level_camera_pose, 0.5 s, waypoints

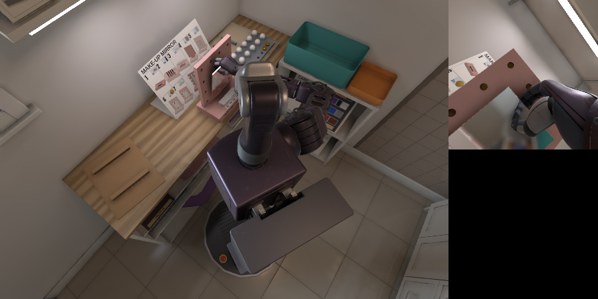R -54 782 778, -51 71 49, -62 -70 36, 26, tips 13 20 104, 20 59 105, 5 58 105, -9 34 52, -19 33 48. Base. Camera 1817, -3 90 43, 100 4 0
R486695445449571549438430536026t500500500i500500500m500500500r500500500l500500500 B500500500

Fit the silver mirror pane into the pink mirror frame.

R487695444449571549438430536024i499499500m500501500r500500503l500500502
